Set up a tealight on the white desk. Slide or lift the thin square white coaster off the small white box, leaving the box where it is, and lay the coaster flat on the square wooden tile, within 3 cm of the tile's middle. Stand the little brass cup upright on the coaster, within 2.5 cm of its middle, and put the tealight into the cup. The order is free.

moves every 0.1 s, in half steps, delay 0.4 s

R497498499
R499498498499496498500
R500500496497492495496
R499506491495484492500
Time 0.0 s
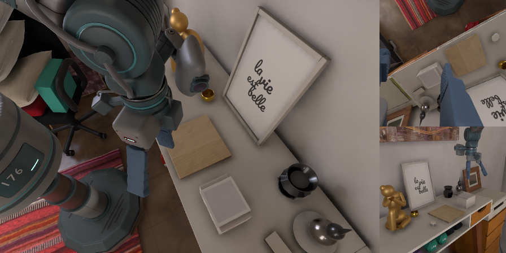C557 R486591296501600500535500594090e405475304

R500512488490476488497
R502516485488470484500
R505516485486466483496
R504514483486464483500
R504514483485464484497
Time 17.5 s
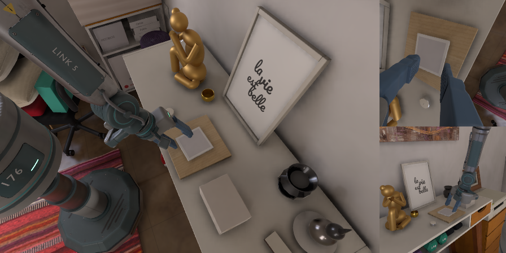C557 R483638325536593511417537458046e422492314

R458502576487496535503
R461502572500500538500
R466500566509502537500
R475500547514504529500
R483498530512504519500
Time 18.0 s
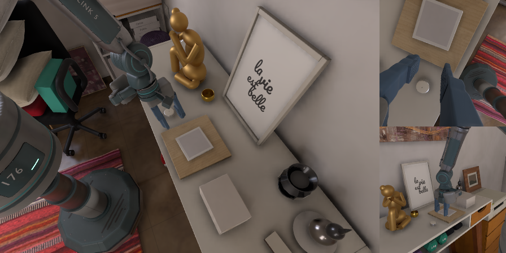C557 R475639343516598488417507445046e419493335

R490498514506502510500
hold
hold
hold
hold
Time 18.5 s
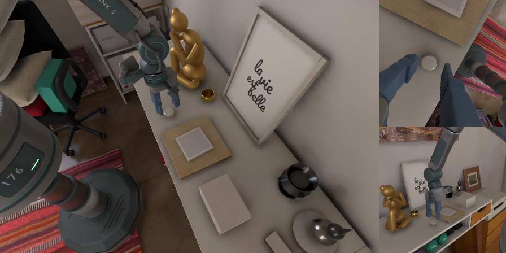C557 R469640356492599494416490447049e421498341

hold
R501508502
R503520505
R503532505
R503536505501502497500
R501530502
R498520501
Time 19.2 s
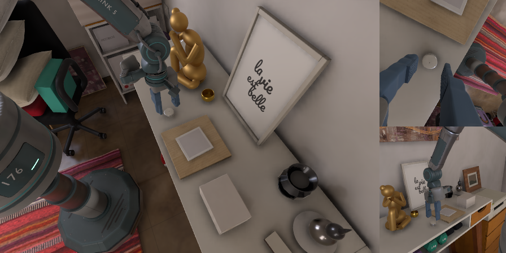C557 R469640357491599494416489446049e422499341

R500508500
R500504500
hold
hold
hold
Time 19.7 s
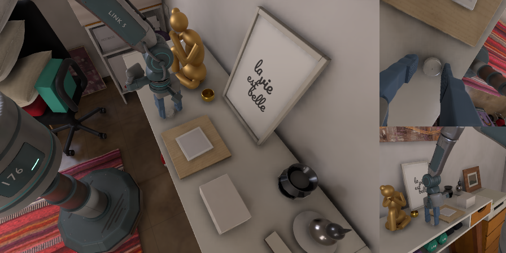C557 R470648358491599494416490447049e425506342

R497496499500500500485
hold
hold
hold
hold
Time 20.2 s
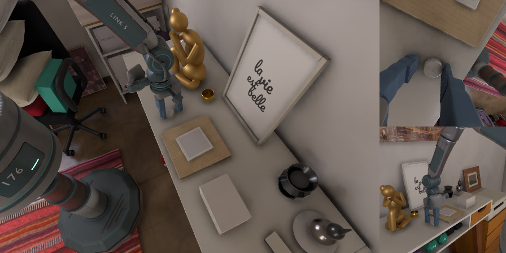C557 R471649358492600495416490447049e425506343

hold
R503488501
R509476504
R524460511
R536450520
R557452530
R573462536
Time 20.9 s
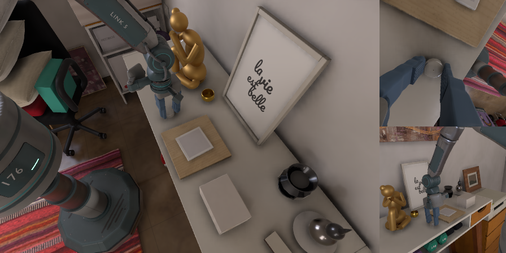C557 R471649358491599494416490447036e425506343

R585474541
R589478543
R588480541
R581480538502498499500
R562484530
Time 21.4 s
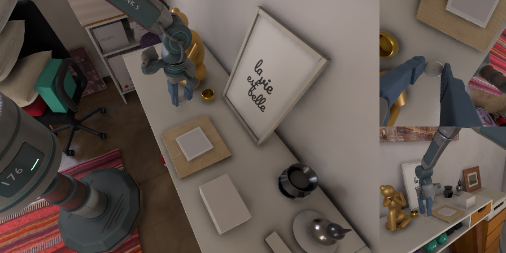C557 R483639364491599494416490447036e425507343

R539488520
R517492508
hold
hold
hold
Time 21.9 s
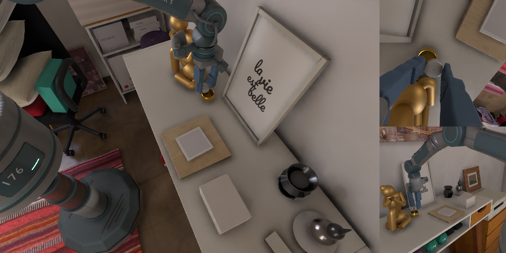C557 R505634375490599495416489446036e432525347

R497498499
R498504501
R501516502
R501528502
R504536502499502498500
R501534502
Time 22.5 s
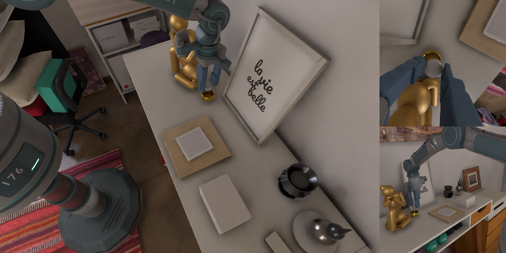C557 R506634376491599495416490446036e432527347

R498524501
R497512499
R496504498
R496500498500500500503
hold
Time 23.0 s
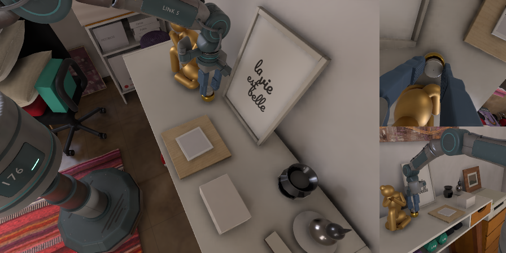C557 R508641376491599494416490447036e434534348

R497496499500500500530
hold
hold
hold
hold
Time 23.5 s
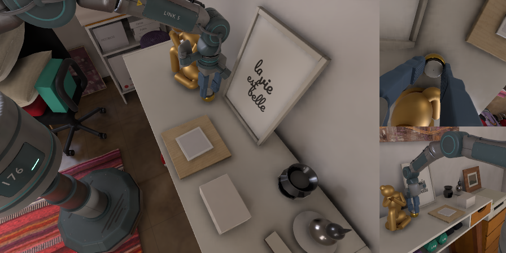C557 R507644376491599494416490447037e434536348

hold
R490496495
R483500492500498500500
R482508490
R486518492
R492522495
R496522498
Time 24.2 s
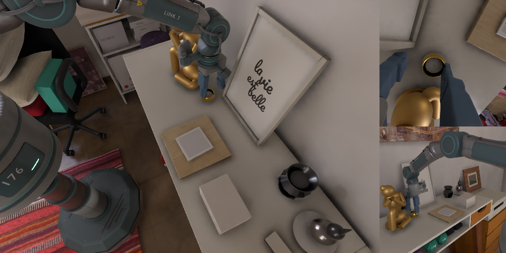C557 R507644376491599494416490447066e434535348

R500512500
hold
R498498501
hold
R497498499500500500482
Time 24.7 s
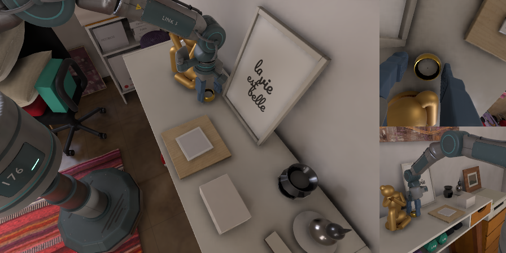C557 R505648375491599494416489446066e434536348

hold
R496496498
hold
hold
R497496499500500500495
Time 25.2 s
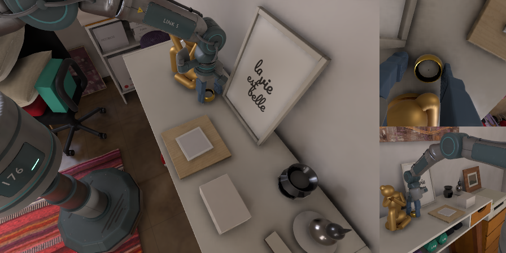C557 R505649375491599494416489446066e434537348

hold
hold
hold
R495484492
R493472481
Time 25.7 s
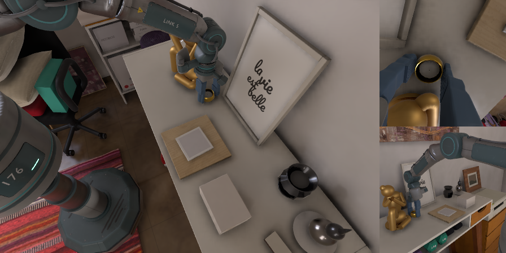C557 R505649375491599494416489446052e434537348

R488458463
R483454444
R476462421
R471476402
R468488390
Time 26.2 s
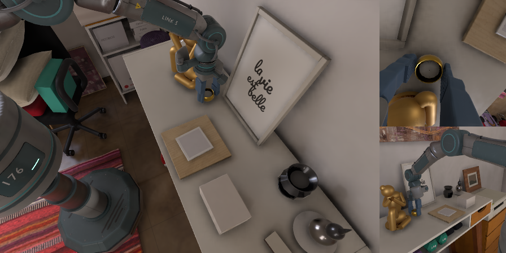C557 R505647374491599494416489446052e434534347

R468492387
R467494386500500500500
R468496390
R471502402
R474510419
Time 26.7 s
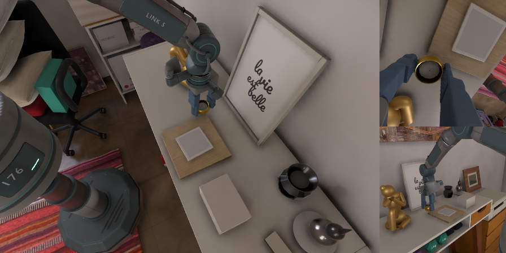C557 R499640351491599495416490446051e432517337

R483518444
R490520469
R494516487
R497506495
R497500499
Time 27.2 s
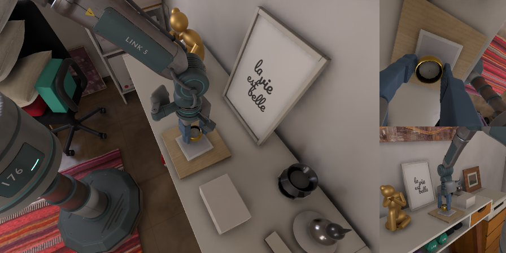C557 R493641328492600495416490446051e432509323

hold
hold
hold
R499496498500500500510
R499496498500500500503
hold
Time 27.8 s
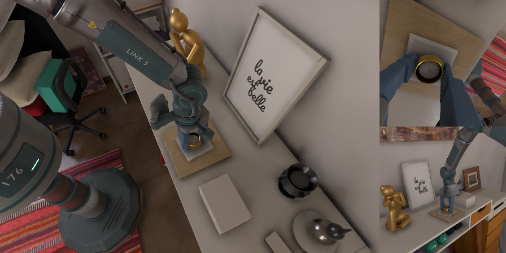C557 R492645324491599494416490446051e433511321

R494496499
R494492499
R496486498
R495470496500500500508
R491450494
R482428490502500499514
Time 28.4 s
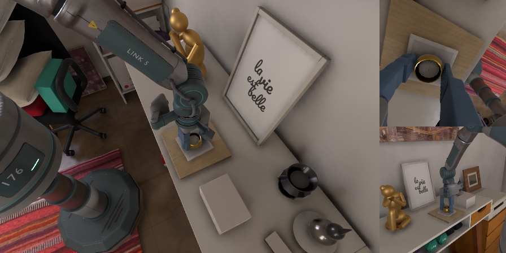C557 R492645324491599494416489446055e433511321

R470414483
R463406476500502500505
R459410474
R463424476
R470446483
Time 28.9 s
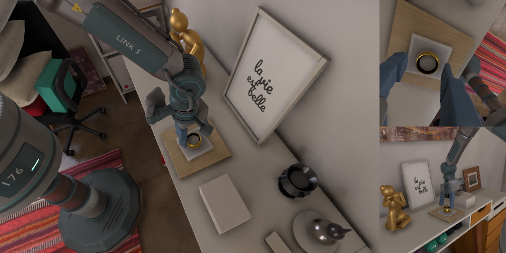C557 R490636323491599494416490446069e429503320

R482468490
hold
hold
hold
hold
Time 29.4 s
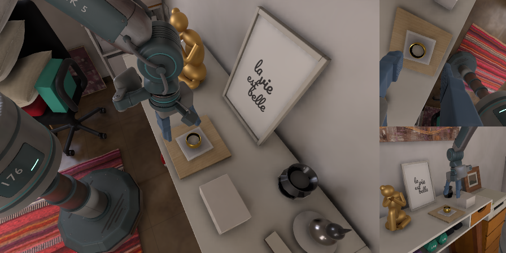C557 R482616318492600495416490447074e418487316

hold
hold
hold
hold
hold
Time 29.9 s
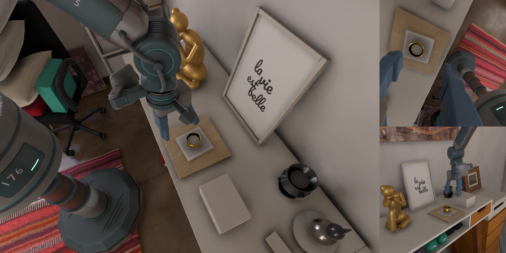C557 R481615317491599494416490447074e417486316

hold
hold
hold
hold
hold
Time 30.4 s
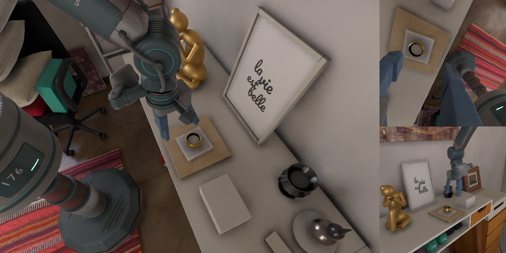C557 R481615317491599494416490447074e417486316

done
